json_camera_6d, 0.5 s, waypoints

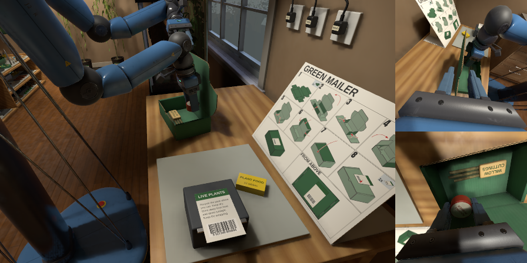R -20 -101 824, 16 78 60, -38 -51 77, 48. L -46 -347 879, 33 89 -31, -92 22 -32, 34. Base. Camera 1239, -3 -83 -56
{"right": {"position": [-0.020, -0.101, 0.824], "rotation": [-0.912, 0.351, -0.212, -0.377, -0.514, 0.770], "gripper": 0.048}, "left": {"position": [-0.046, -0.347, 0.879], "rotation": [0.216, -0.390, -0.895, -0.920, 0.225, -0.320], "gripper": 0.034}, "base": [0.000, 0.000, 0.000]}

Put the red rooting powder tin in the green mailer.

{"right": {"position": [-0.018, -0.041, 0.866], "rotation": [-0.909, 0.356, -0.218, -0.385, -0.512, 0.768], "gripper": 0.038}, "left": {"position": [-0.046, -0.347, 0.879], "rotation": [0.216, -0.390, -0.895, -0.920, 0.225, -0.320], "gripper": 0.034}, "base": [0.000, 0.000, 0.000]}
